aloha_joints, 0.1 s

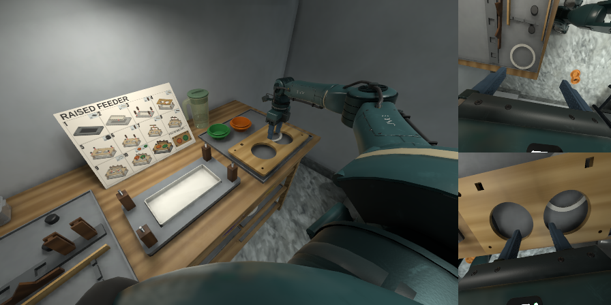R joints 86 62 -99 53 -84 79 -23, 500 -559 99, -1 1 -100, 23 -97 -1, 56. L joints 116 103 -87 132 105 -115 132, 243 410 281, 1 0 -100, -98 -18 -1, 110. Torso joints 403. Base. Head -34 42. Camera 99 -47 538, 62 -41 -67, -56 -83 0
[2.026, 1.805, -1.511, 2.300, 1.839, -2.005, 2.300, 1.00, 1.494, 1.077, -1.721, 0.920, -1.461, 1.382, -0.398, 0.51, 0.403, 0.000, 0.000, 0.000, -0.590, 0.733]

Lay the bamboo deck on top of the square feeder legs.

[2.026, 1.805, -1.512, 2.300, 1.839, -2.005, 2.299, 1.00, 1.489, 1.074, -1.724, 0.890, -1.465, 1.383, -0.376, 0.51, 0.403, 0.000, 0.000, 0.000, -0.590, 0.733]
